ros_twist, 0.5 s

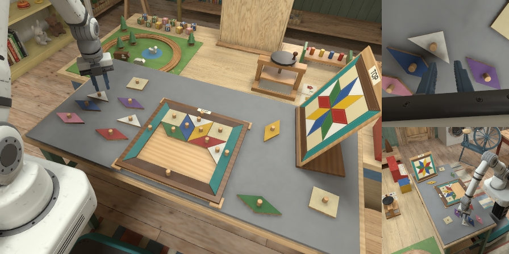R 547 106 77, 0 0 -100, 60 -80 0, 27. Camera -98 -437 680, 66 21 -72, 30 -95 1

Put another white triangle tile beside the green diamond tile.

twist: {linear: {x: 0.014, y: 0.046, z: -0.021}, angular: {x: 0.00, y: 0.00, z: 0.04}}
gripper: {position: 0.027}
